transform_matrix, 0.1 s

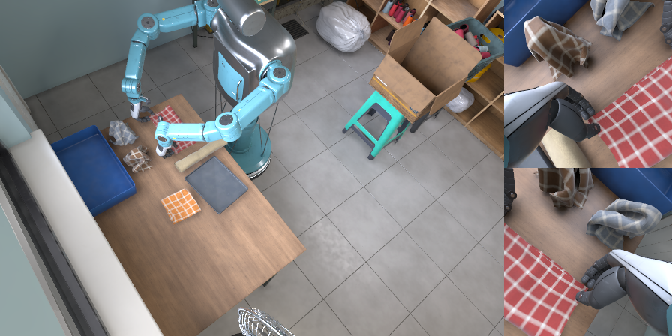R 521 -133 30, -64 10 -76, 77 -1 -64, 19, tips 15 30 125, 21 64 125, 4 64 125. L 527 89 30, -65 -7 -76, -76 2 65, 19, tips 15 -30 124, 21 -64 125, 4 -64 125. Base. Camera 932 908 1505, -39 -31 -87, -78 61 13
right matrix: 0.073 0.766 -0.639 0.521 0.995 -0.014 0.097 -0.133 0.065 -0.643 -0.763 0.030; gripper: 0.019; thumb: 0.015 0.030 0.125; index: 0.021 0.064 0.125; middle: 0.004 0.064 0.125
left matrix: 0.035 -0.761 -0.648 0.527 -0.997 0.016 -0.073 0.089 0.065 0.648 -0.758 0.030; gripper: 0.019; thumb: 0.015 -0.030 0.124; index: 0.021 -0.064 0.125; middle: 0.004 -0.064 0.125
base: 0.000 0.000 0.000

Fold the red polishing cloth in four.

right matrix: 0.071 0.782 -0.619 0.534 0.995 -0.016 0.094 -0.134 0.064 -0.623 -0.780 0.036
left matrix: 0.034 -0.778 -0.627 0.540 -0.998 0.012 -0.068 0.089 0.061 0.628 -0.776 0.037
